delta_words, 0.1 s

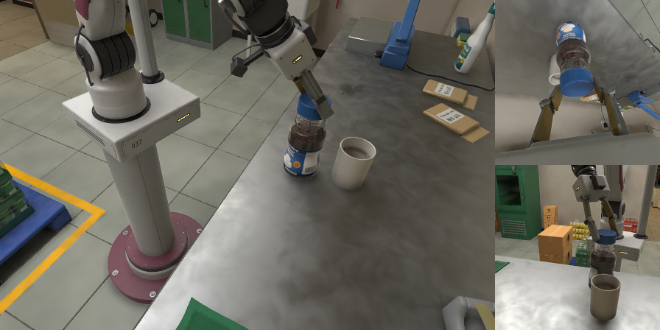R 156 344 556, 55 81 19, -34 1 94, 66. Camera 539, 3 69 72, 100 -4 0

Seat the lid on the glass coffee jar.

R down 5 tipaway 0 close 24
